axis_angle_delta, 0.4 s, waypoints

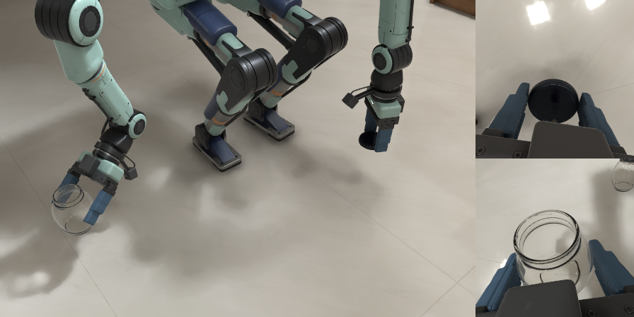R 79 -522 140, 29 -83 -47, -94 -33 0, 87. L 332 151 138, 0 0 -100, 86 -51 -1, 65. Camera 862 -649 898, -60 44 -67, 61 79 -4

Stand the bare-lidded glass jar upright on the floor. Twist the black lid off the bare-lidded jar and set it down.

right position: -2.6 -2.8 -7.7; rotation: 0.02 0.01 -1.00 13.4; gripper: 7.8
left position: -4.0 6.8 -8.9; rotation: -0.33 -0.69 0.64 0.1; gripper: 5.5
